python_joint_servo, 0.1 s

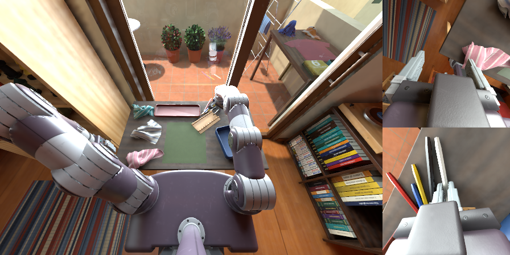R joints -1 77 0 50 -13 44 52, 657 -214 15, 18 -15 -97, -68 -73 -1, 12. L joints 54 16 25 110 0 29 -36, 262 463 131, 0 0 -100, 30 -95 0, 94. Torso joints 703. Base. Head 0 57. Camera 13 1 765, 54 0 -84, 0 -100 0
right.servo_j([-0.013, 1.336, -0.001, 0.873, -0.221, 0.762, 0.908])
right.gripper.move(0.012)
left.servo_j([0.937, 0.282, 0.438, 1.912, -0.004, 0.504, -0.629])
left.gripper.move(0.094)
torso.move(0.703)
base.move(0.000, 0.000, 0.000)
head.move(0.000, 1.001)

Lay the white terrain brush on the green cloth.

right.servo_j([-0.014, 1.310, 0.004, 0.895, -0.221, 0.760, 0.910])
right.gripper.move(0.009)
left.servo_j([0.938, 0.282, 0.438, 1.912, -0.003, 0.503, -0.630])
head.move(-0.002, 1.001)
